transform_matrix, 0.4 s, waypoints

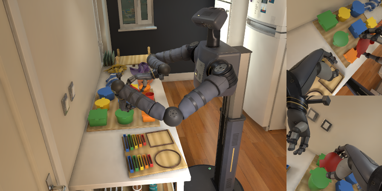R 502 -80 255, 52 0 -85, 85 -8 52, 71, tips 15 6 125, 21 92 126, 5 93 125, -12 86 121, -28 89 109. L 515 56 222, -76 -31 -57, -65 39 66, 22, tips 15 -31 123, 23 -66 125, 6 -71 125, -10 -40 66, -21 -39 59. Base. Camera 563 1279 894, -7 -89 -45, -99 11 -5
right matrix: 0.065 0.850 0.522 0.502 0.997 -0.077 0.001 -0.080 0.042 0.521 -0.853 0.255; gripper: 0.071; thumb: 0.015 0.006 0.125; index: 0.021 0.092 0.126; middle: 0.005 0.093 0.125; ring: -0.012 0.086 0.121; little: -0.028 0.089 0.109
left matrix: -0.020 -0.648 -0.761 0.515 -0.869 0.387 -0.308 0.056 0.494 0.655 -0.571 0.222; gripper: 0.022; thumb: 0.015 -0.031 0.123; index: 0.023 -0.066 0.125; middle: 0.006 -0.071 0.125; ring: -0.010 -0.040 0.066; little: -0.021 -0.039 0.059
base: 0.000 0.000 0.000

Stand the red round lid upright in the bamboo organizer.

right matrix: 0.067 0.851 0.520 0.503 0.997 -0.079 0.001 -0.080 0.042 0.518 -0.854 0.255; gripper: 0.056; thumb: 0.017 0.047 0.117; index: 0.020 0.068 0.124; middle: 0.005 0.078 0.123; ring: -0.012 0.083 0.121; little: -0.028 0.089 0.110
left matrix: 0.268 -0.564 -0.781 0.551 -0.861 0.225 -0.457 0.021 0.433 0.795 -0.425 0.254; gripper: 0.030; thumb: 0.015 -0.025 0.124; index: 0.024 -0.069 0.125; middle: 0.006 -0.069 0.125; ring: -0.010 -0.041 0.066
